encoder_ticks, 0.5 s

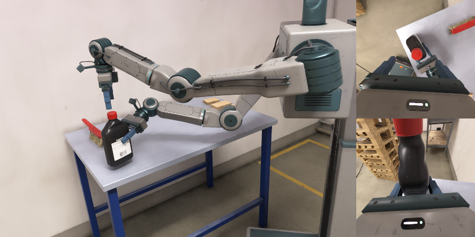R joints 37 -9 66 51 -65 -63, 786 15 128, 47 80 -37, 86 -51 0, 57. L joints 77 -17 35 -4 -112 -145, 792 31 300, 0 0 -100, 34 -94 0, 109. Torso joints 713. Camera 251 1084 680, 23 -90 -38, -97 -22 -7
2467,1947,2795,2627,1313,1328,57,2922,1855,2450,1999,772,395,109,713

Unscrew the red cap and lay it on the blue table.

2464,1948,2801,2632,1313,1328,47,2881,1854,2439,1989,822,393,62,714
